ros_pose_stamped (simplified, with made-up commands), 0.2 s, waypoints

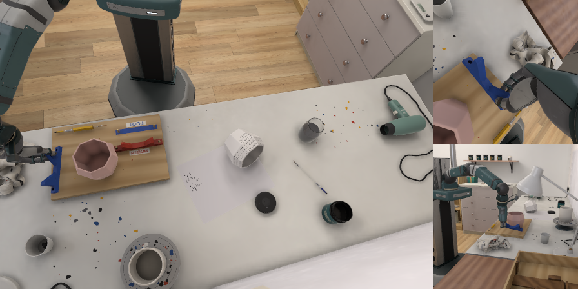R 702 -148 81, -25 57 -78, 27 -74 -62, 15, tips 16 30 124, 21 61 124, 4 58 125. Base. Camera 959 308 891, -40 9 -91, -5 99 12
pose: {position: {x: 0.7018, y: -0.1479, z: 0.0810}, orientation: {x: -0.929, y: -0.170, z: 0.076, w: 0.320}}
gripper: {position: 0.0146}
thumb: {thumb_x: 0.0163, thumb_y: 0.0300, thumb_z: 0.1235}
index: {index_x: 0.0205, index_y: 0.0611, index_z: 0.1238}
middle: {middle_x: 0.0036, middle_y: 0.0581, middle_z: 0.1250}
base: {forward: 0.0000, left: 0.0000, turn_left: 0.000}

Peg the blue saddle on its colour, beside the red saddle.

pose: {position: {x: 0.6785, y: -0.1496, z: 0.1253}, orientation: {x: -0.921, y: -0.230, z: 0.070, w: 0.305}}
gripper: {position: 0.0004}
thumb: {thumb_x: 0.0163, thumb_y: 0.0485, thumb_z: 0.1175}
index: {index_x: 0.0206, index_y: 0.0495, index_z: 0.1200}
middle: {middle_x: 0.0049, middle_y: 0.0476, middle_z: 0.1204}
